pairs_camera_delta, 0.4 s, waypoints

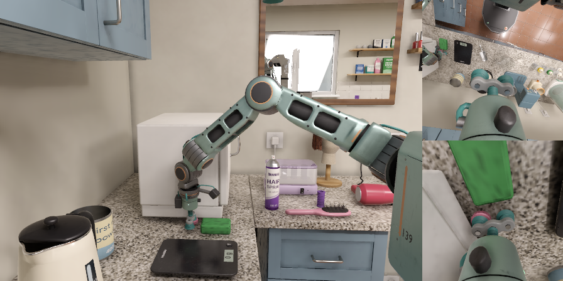R -67 273 1048, 2 95 31, -9 31 -95, 0. L 97 -218 483, 1 98 18, -8 18 -98, 40. Camera 474, -1 -98 -18

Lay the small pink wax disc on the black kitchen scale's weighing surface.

R: position x=+0 y=-55 z=-58 rotation rx=-2.3 ry=-0.1 rz=+0.3 | L: position x=+1 y=+0 z=+0
